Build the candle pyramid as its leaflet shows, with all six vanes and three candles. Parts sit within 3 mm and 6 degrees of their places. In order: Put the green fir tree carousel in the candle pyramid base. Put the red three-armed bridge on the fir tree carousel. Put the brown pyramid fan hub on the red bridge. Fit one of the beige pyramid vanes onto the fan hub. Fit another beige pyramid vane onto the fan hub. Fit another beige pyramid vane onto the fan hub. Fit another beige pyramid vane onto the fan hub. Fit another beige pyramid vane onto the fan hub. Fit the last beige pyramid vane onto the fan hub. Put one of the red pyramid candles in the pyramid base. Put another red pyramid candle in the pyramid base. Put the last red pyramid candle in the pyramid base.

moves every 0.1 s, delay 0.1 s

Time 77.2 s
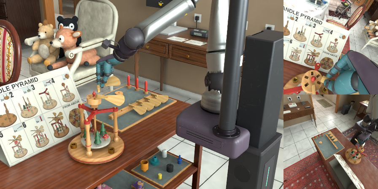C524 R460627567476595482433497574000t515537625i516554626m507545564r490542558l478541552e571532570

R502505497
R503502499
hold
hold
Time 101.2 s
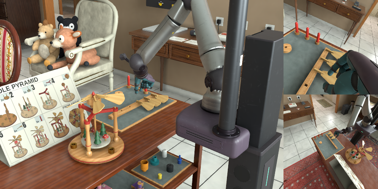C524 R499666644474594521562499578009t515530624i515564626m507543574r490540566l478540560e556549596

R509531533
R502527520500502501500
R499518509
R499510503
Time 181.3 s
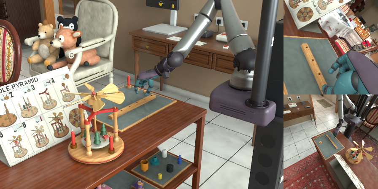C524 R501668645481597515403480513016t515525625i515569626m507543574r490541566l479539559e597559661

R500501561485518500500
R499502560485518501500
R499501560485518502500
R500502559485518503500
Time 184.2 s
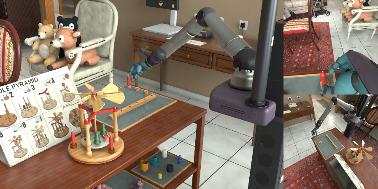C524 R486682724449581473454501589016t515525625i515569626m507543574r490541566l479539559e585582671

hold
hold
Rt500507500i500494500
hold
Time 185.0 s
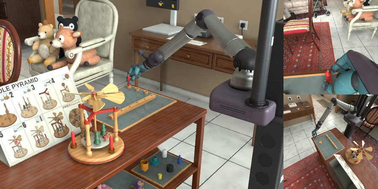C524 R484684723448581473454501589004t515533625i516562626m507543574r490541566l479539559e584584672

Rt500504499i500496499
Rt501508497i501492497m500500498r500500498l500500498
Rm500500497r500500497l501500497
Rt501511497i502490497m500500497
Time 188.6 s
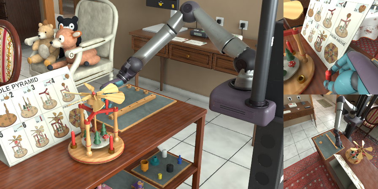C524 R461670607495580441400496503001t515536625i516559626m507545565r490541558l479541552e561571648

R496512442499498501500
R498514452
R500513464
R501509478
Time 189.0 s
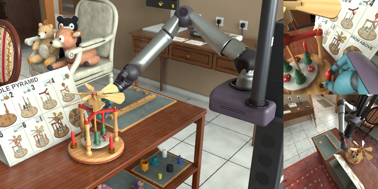C524 R459674588497580440400496500001t515536625i516559626m507545565r490541558l479541552e554575644

hold
hold
hold
R503501499500500500500
hold
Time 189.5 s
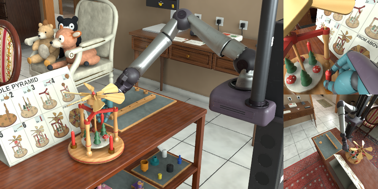C524 R459675584496580440400496500001t515536625i516559626m507545565r490541558l479541552e553579644

hold
R503501499500501499500
R503502499501502499500
R503504499501502499500
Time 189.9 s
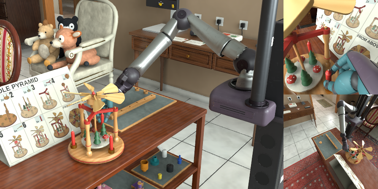C524 R459675584497580440400496500001t515536625i516559626m507545565r490541558l479541552e552578644

R502507500
R502510500
R502512500
R503512500
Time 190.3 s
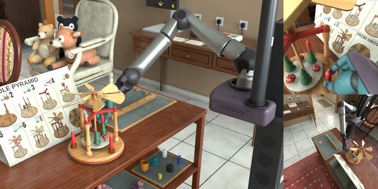C524 R459677584497581441400497502001t515536625i516559626m507545565r490541558l479541552e552579643

R503511499
hold
hold
hold
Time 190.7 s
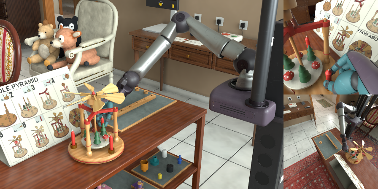C524 R459680584497581441400497502001t516536625i516559626m507545565r490541558l479541552e551582645

hold
Rt501505499i501495499
Rt499500500i500500501
Rt500498500i500502500
Rt499496499i499504499
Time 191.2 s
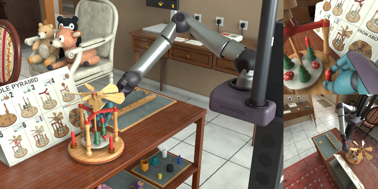C524 R459680584497581441400497502003t516535625i516560627m507545565r490541558l479541552e551582645

Rt500490499i499510498m500500502r500500502l500500502
R503501500t500490499i499509499m500501504l500500503
Rt500494500i500505500m500499507r500499506l500499503
Rl500500503
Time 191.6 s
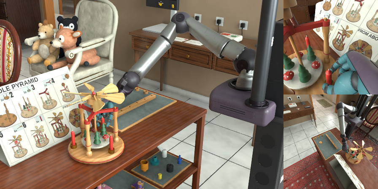C524 R459680584497581441400497502015t515526624i515568625m507545567r490541559l478541554e551583645

R503500502t500501500i500499500m500499504r500499505l500500502
R503497507r500500502l500500502
R503491517m499500502r500500502e496489487
R504482529e501480486
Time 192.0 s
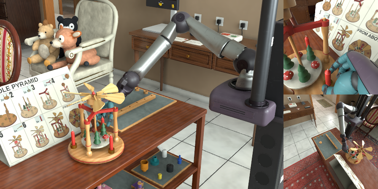C524 R459680585497581441400497502016t515525624i515569625m507543573r490540565l478540557e552582645

R507474536t500489500i500510500l501500501e505476488
R511468537
R519468530l500499501
R528471520l500499501
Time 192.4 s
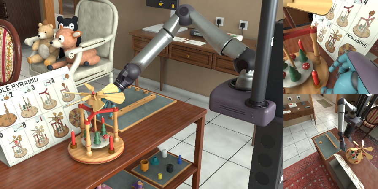C524 R460672595497581441400497502027t515518624i515577625m506543574r490540566l479540558e556572644

R531476510
R527483505
R519490503
R511495501
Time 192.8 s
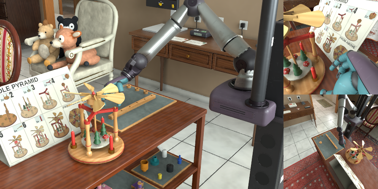C524 R469663601496581442400497502032t515514624i515579625m506543574r490540566l478539559e565563645

hold
hold
hold
hold
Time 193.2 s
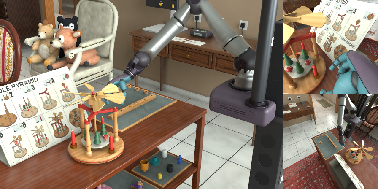C524 R471662601497581441400497502032t515514624i515579625m506543574r490540566l478539559e567561646

hold
hold
hold
hold
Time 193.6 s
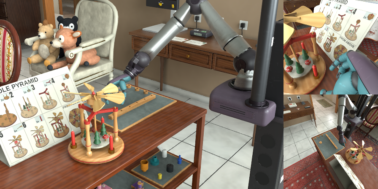C524 R471662601497581441400497502032t515514624i515579625m506543574r490540566l478539559e567561646

hold
hold
hold
hold
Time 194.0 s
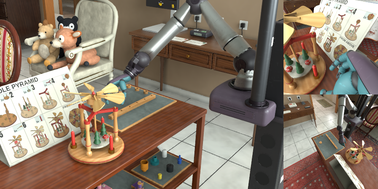C524 R471662601497581441400497502032t515514624i515579625m506543574r490540566l478539559e567561646

done
